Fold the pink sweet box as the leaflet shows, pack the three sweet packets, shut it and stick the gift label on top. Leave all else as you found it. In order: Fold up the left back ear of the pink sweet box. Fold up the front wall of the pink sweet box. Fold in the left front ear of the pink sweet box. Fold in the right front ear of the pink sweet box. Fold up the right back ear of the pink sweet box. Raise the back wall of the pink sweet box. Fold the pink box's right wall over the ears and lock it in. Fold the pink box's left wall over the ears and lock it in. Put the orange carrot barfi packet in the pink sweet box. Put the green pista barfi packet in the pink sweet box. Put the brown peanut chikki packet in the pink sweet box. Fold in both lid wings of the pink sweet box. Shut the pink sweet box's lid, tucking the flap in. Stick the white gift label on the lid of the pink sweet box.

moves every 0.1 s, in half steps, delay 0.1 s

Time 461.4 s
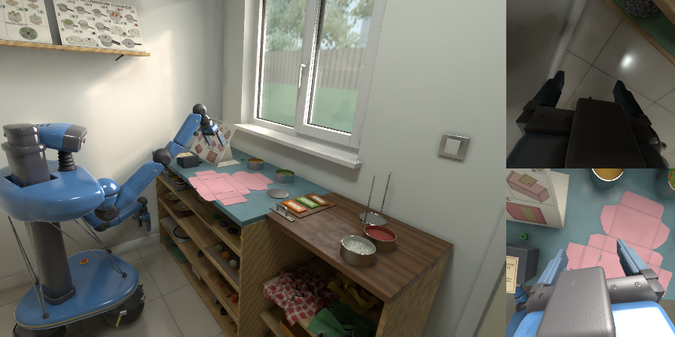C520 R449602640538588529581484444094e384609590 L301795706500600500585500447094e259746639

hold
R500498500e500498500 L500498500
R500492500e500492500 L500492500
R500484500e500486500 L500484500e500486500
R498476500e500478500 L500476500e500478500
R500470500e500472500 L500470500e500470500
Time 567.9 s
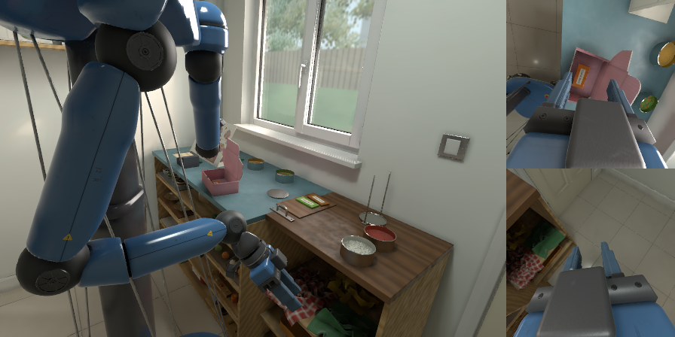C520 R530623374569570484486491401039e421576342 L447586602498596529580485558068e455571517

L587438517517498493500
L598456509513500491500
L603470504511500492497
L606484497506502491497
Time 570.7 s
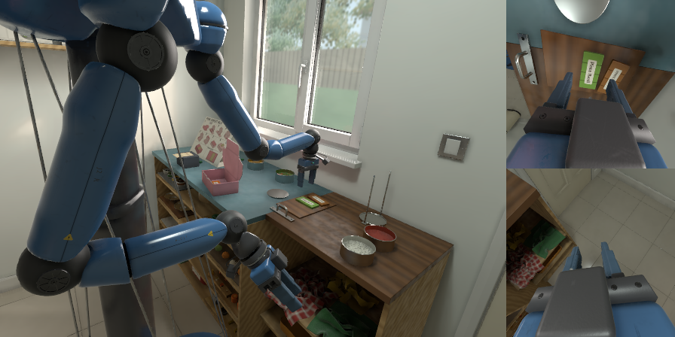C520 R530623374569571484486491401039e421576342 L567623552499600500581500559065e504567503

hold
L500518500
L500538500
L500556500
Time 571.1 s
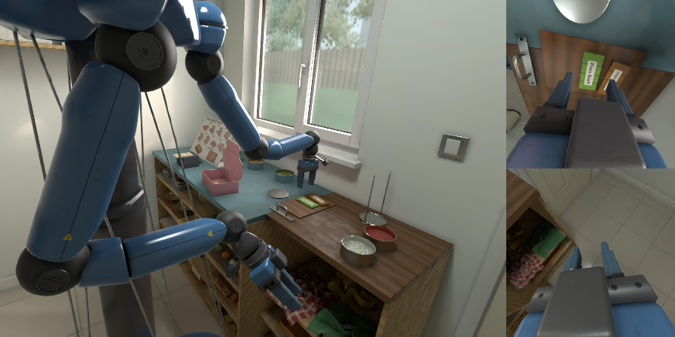C520 R530623374569570484486491401039e421576342 L567626552500600500581500559065e504567503

L500566502
L498562500
L500550500
L500540500
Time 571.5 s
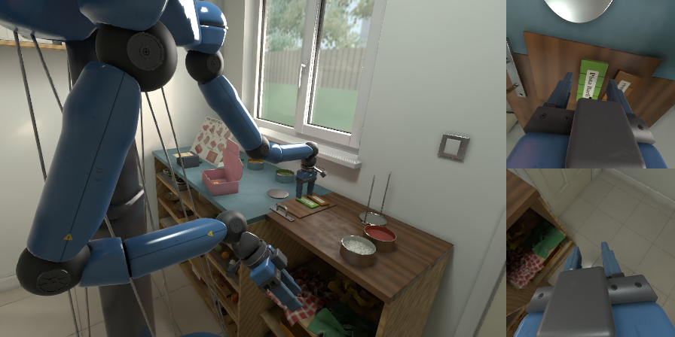C520 R530623374569571484486491401039e421576342 L567639552499600500581501559065e505566504

L500532500
L500518500
L500504500
hold
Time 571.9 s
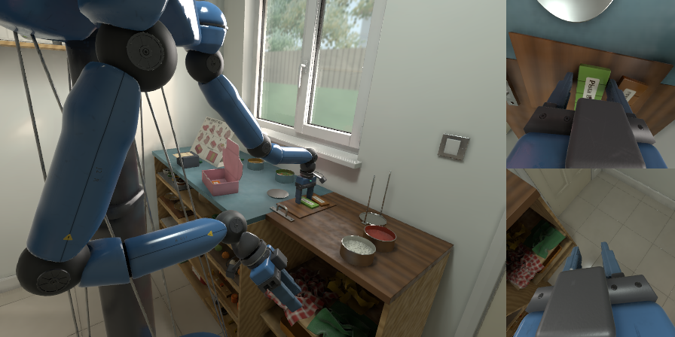C520 R530623374569571484486491401039e421576342 L567645552500600500581500559065e506564505

L500500500500500500481
hold
hold
hold
hold
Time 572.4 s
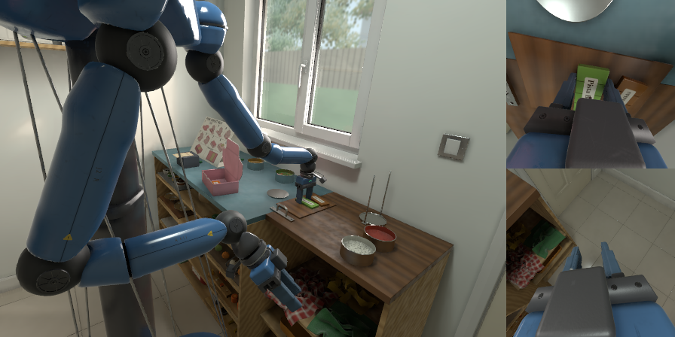C520 R530623374569570484486491401039e421576342 L567645552500600500581500559052e506564505

hold
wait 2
L500478500
L500454500
L496428501
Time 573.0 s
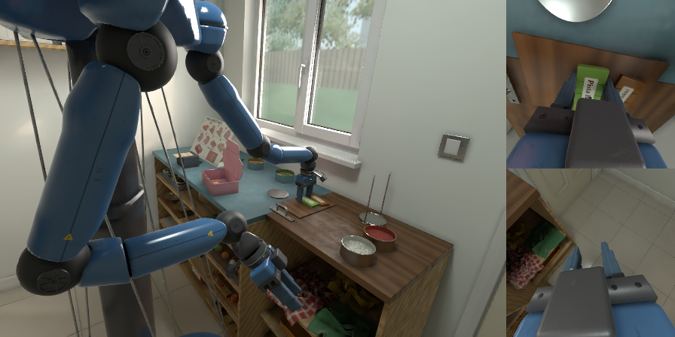C520 R530623374569571484486491401039e421576342 L567642553500600500581500559051e506565505

L489412504
L464422522
L437442541498498500500
L428450557500496498500
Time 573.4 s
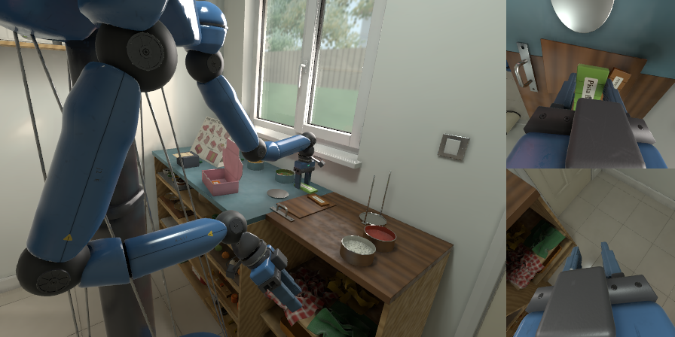C520 R530623374569571484486491401039e421576342 L561625556500600500581500559051e502568503

L430450565503496495500
L436446568507498494500
L440442567511498494500
L440438567513498493500
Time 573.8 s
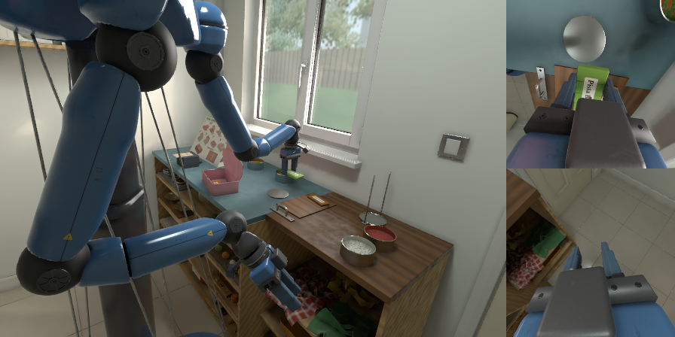C520 R530623374569570484486491401039e421576342 L546613570504600504579494561051e494570507

L440438565513498493500
L439438563513498493500
L435438562513498495500
L433438561514498497500
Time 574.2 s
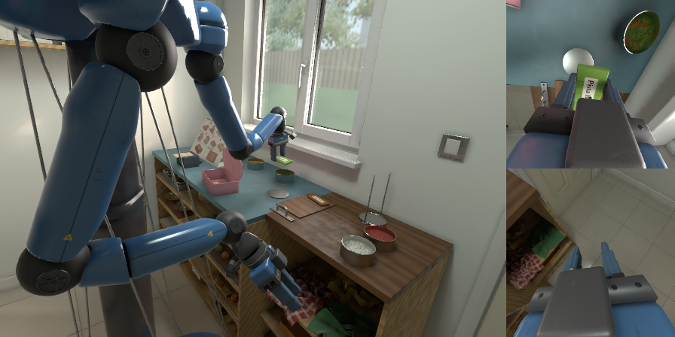C520 R530623374569571484486491401039e421576342 L533600585510599514578484561051e488570512

L430438557514498497500
L427440552516500497500
L424442548516500499500
L419444545514498499500
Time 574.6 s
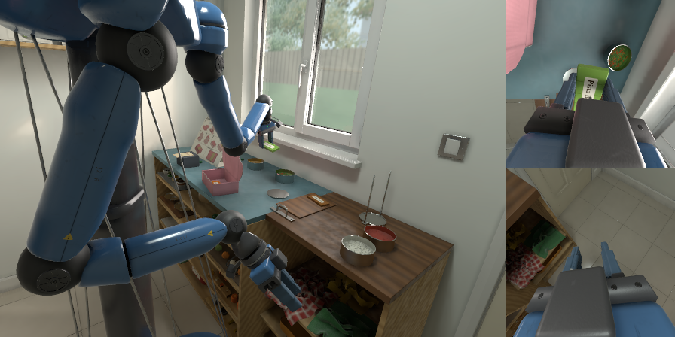C520 R530623374569571484486491401039e421576342 L517586597512596525577475559051e482568517

L415446542515498501500
L409450537513500503500
L406456531513500503500
L403460526511500504500
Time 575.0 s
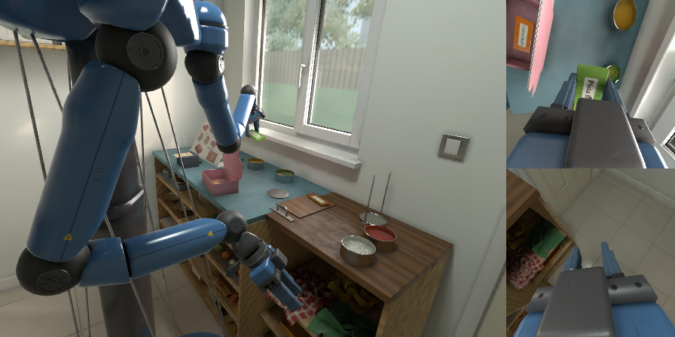C520 R530623374569571484486491401039e421576342 L494573607511592536577469556051e473567523

L400466522509502506500
L397472517508502509500
L394482511506502509500
L393494505504502509500
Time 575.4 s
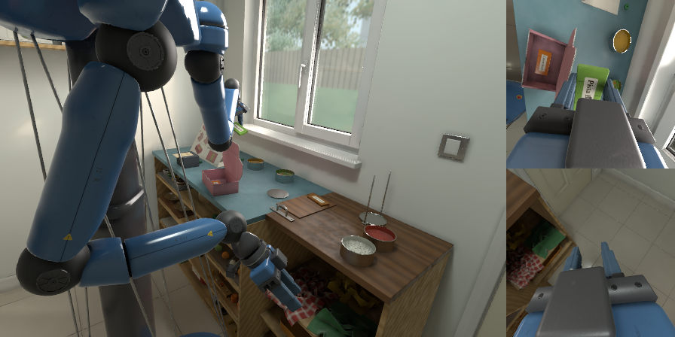C520 R530623374569570484486491401039e421576342 L474568610507591541579470553051e467566525

L396510499500504510500
L402532491492506510500
L411554485487506509500
L432576479483506507500
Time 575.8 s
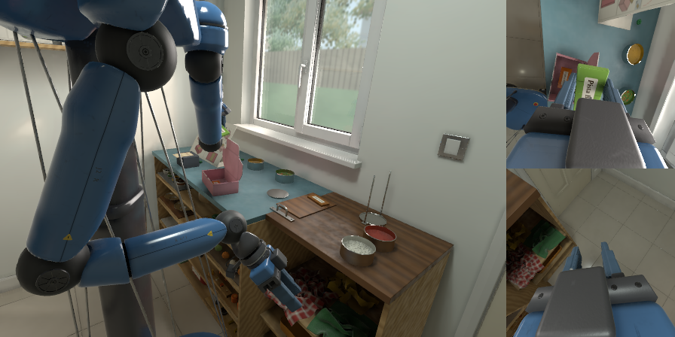C520 R530623374569570484486491401039e421576342 L452572610502592539583477550051e457567524

L454592477478508504500
L476598474478508502500
L496602472478508502500
L510602469476508503500
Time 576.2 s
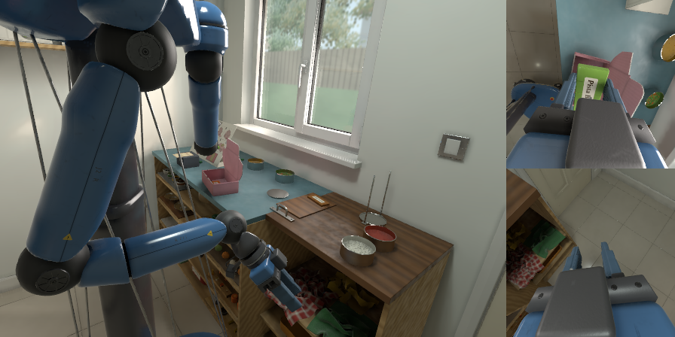C520 R530623374569570484486491401039e421576342 L443596604502598521587488548051e453570518

L520600467478508502500
L526594468480508502500
L531586469482506502500
L525566474486504501500
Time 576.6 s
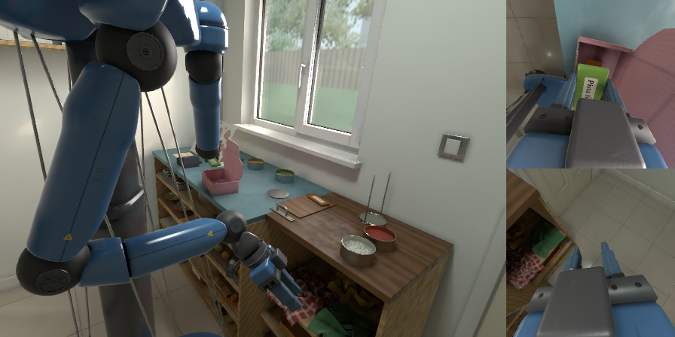C520 R530623374569571484486491401039e421576342 L448616597501600506590497544051e455572516

L518544480490504502500
L508522490494502501500
hold
L500498500
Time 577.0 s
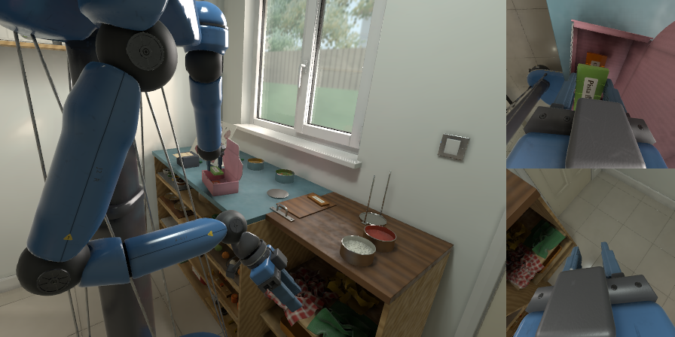C520 R530623374569571484486491401039e421576342 L451624594500600500591500542051e457573515

hold
L502500500500500500504
L509512502
L515526505
L511544506
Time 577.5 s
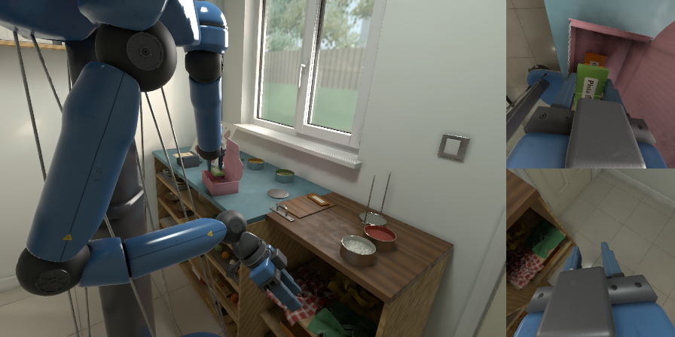C520 R530623374569570484486491401039e421576342 L453627595500600500591500542051e458573515

L505558503
L500556500
L500544500
L500534500
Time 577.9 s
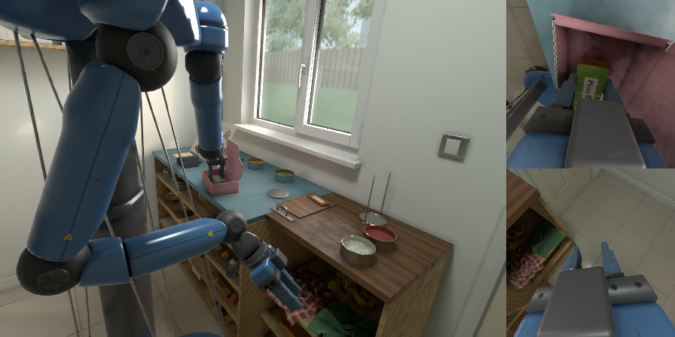C520 R530623374569571484486491401039e421576342 L453638595500600499591500542051e458572516

L500526500500500500517
L500514500
hold
hold
